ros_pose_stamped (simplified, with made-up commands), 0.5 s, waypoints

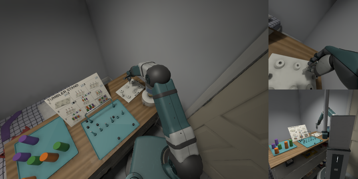R 651 364 155, -1 0 -100, 87 50 -1, 0, tips 16 39 123, 25 53 126, 6 53 125. Base. Camera 13 188 862, 60 12 -79, 20 -98 0
pose: {position: {x: 0.6506, y: 0.3636, z: 0.1550}, orientation: {x: -0.501, y: -0.865, z: 0.001, w: 0.004}}
gripper: {position: 0.0000}
thumb: {thumb_x: 0.0158, thumb_y: 0.0391, thumb_z: 0.1234}
index: {index_x: 0.0248, index_y: 0.0534, index_z: 0.1256}
middle: {middle_x: 0.0061, middle_y: 0.0527, middle_z: 0.1245}
base: {forward: 0.0000, left: 0.0000, turn_left: 0.000}

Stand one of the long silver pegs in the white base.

pose: {position: {x: 0.7361, y: 0.3527, z: 0.1162}, orientation: {x: -0.528, y: -0.849, z: 0.000, w: 0.002}}
gripper: {position: 0.0005}
thumb: {thumb_x: 0.0165, thumb_y: 0.0472, thumb_z: 0.1204}
index: {index_x: 0.0229, index_y: 0.0476, index_z: 0.1235}
middle: {middle_x: 0.0057, middle_y: 0.0495, middle_z: 0.1225}
base: {forward: -0.0001, left: 0.0000, turn_left: 0.001}
